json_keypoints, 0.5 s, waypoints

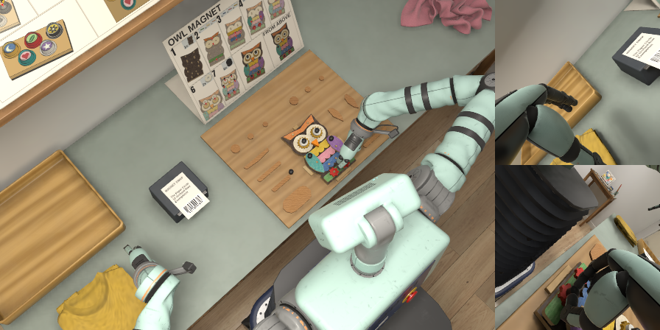R 300 -271 31, 0 6 -100, -13 99 6, 4, tips 15 26 90, 15 49 92, 6 37 55. L 401 334 190, -1 0 -100, -100 0 1, 81, tips 13 10 103, 18 -89 104, 3 -90 105. Base. Camera 76 344 1431, 27 -27 -93, -67 -74 2
{"right": {"points": [299.9, -279.1, 151.1, 301.6, -283.2, 30.6, 298.6, -259.7, 32.1], "thumb": [14.8, 26.4, 90.5], "index": [15.2, 48.6, 92.0], "middle": [5.7, 36.8, 54.9]}, "left": {"points": [401.4, 334.1, 310.5, 350.2, 333.7, 190.8, 450.8, 333.9, 190.1], "thumb": [12.7, 10.3, 103.3], "index": [17.8, -89.0, 104.3], "middle": [3.4, -89.5, 105.3]}, "base": [0.0, 0.0, 0.000]}

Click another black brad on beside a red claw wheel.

{"right": {"points": [300.0, -278.2, 144.3, 301.5, -281.1, 23.9, 299.0, -261.2, 25.1], "thumb": [16.8, 45.5, 79.4], "index": [19.5, 31.3, 79.7], "middle": [5.7, 36.8, 54.8]}, "left": {"points": [400.6, 334.3, 309.9, 350.2, 334.4, 190.0, 450.8, 334.5, 189.9]}, "base": [0.3, 0.8, -0.001]}
